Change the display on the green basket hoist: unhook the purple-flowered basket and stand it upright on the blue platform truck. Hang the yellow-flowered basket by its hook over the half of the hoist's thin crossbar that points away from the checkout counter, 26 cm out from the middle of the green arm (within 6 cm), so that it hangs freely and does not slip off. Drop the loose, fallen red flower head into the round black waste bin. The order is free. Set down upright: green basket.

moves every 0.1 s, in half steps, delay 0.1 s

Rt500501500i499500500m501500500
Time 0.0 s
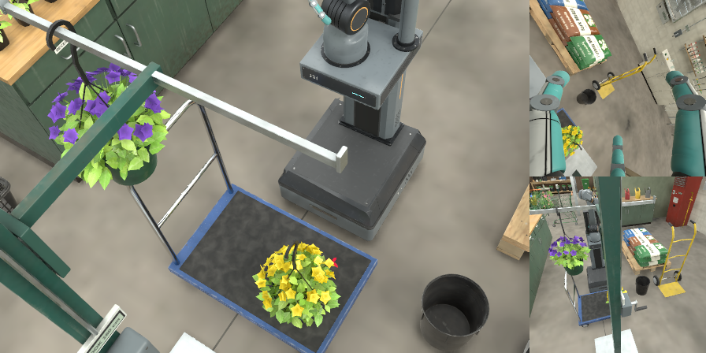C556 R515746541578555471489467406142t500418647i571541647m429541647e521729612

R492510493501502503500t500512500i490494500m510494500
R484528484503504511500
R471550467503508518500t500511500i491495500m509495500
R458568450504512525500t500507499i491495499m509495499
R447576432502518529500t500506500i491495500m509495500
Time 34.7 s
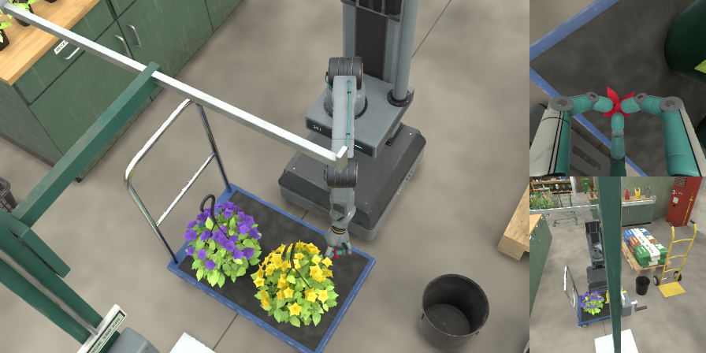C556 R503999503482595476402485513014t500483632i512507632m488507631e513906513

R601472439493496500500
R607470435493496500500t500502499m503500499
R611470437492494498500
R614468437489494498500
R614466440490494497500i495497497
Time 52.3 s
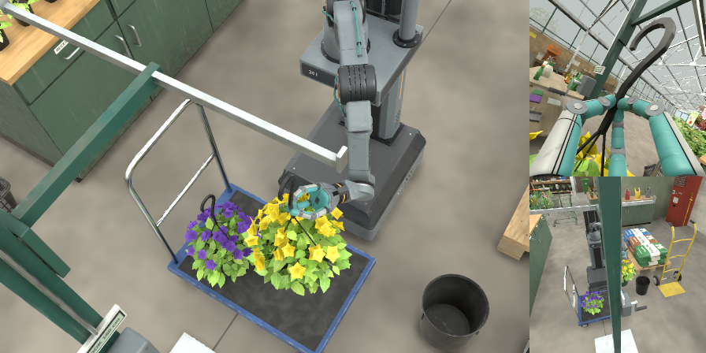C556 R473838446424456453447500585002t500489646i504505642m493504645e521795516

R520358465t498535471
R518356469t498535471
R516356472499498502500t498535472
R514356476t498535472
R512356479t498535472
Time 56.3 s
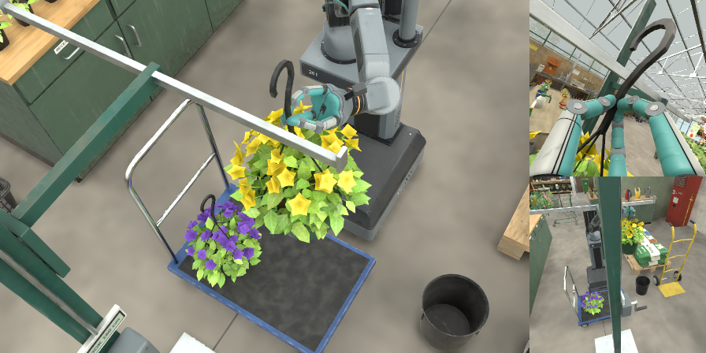C556 R480726434425456450445500583002t500489646i504505642m493504645e523750544

Rt498535472
R496490502t498535472
R491492495t498535472
R485492486t498535472
R479494476t498535472
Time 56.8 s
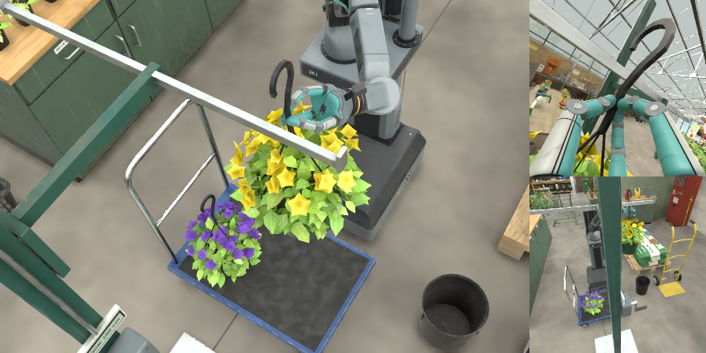C556 R480726433425456451445500583002t500489646i504505642m493504645e523751543

R476492470t498535472
R474492466t498535472
R472494465t498535472
R471496467t498535472i496479493
R473502468t498535472
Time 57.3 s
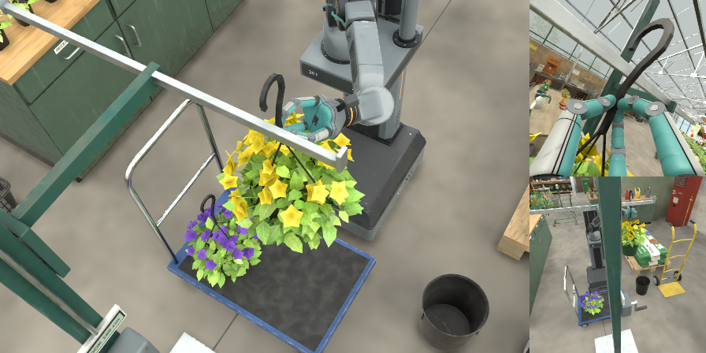C556 R475727425425456451445500584002t500489646i504505642m493504645e521760534

R477506472t498535472
R479512476t498535472
R482518483t498535472
R486524487t498535472
R491530495t498535472
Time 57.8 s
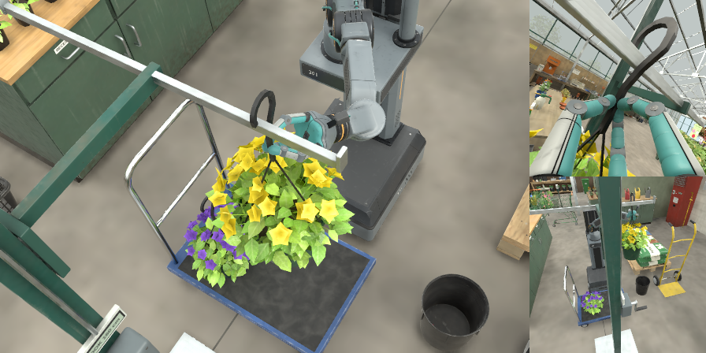C556 R470730419425456451445500584002t500489646i504505643m493504645e518769528

R494532499t498535472i496479492
R496532502t498535472
R496528502t498535472
R496522502t498535472
R498512503t498535472
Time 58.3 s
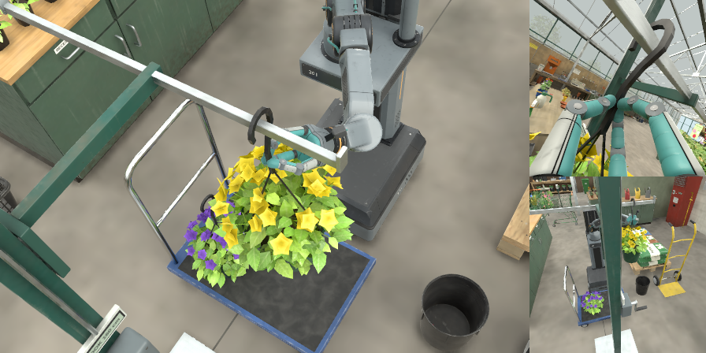C556 R469739417425456450445500583002t500489646i504505642m493504645e518770528

Rt498535472
R499496506t498535472
Rt498535472
Rt498535472
Rt498535472
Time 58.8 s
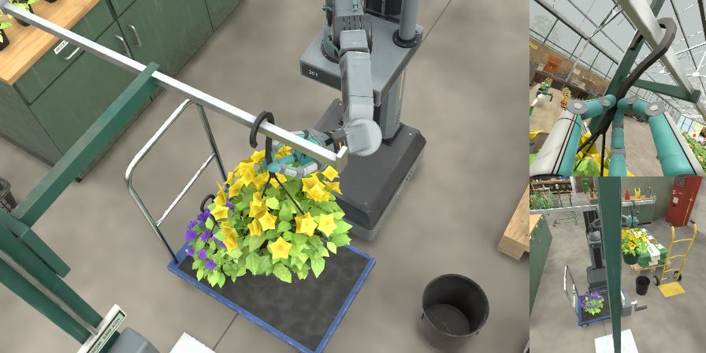C556 R469741417425456451445500583002t500489646i504505642m493504645e518770528

Rt498535472
R497494505500500500500t498535472
R494496506501500503500t498535472
R493496508t498535472
R492496509502500504500t498535472
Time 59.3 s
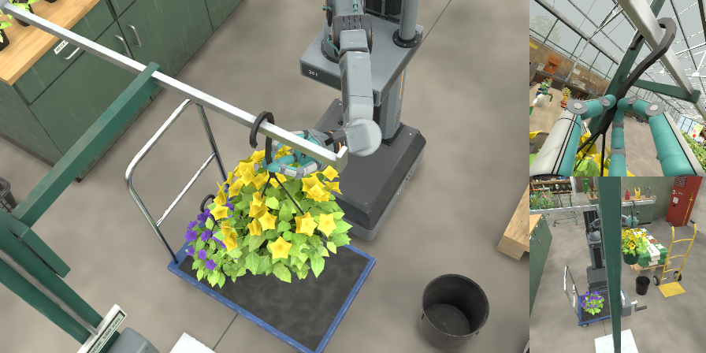C556 R469741417426455450445499583002t500489646i504505643m493504645e518769528

R493496508t498535472
Rt498535472
Rt498535472
Rt498535472m524474472
Rt498535472
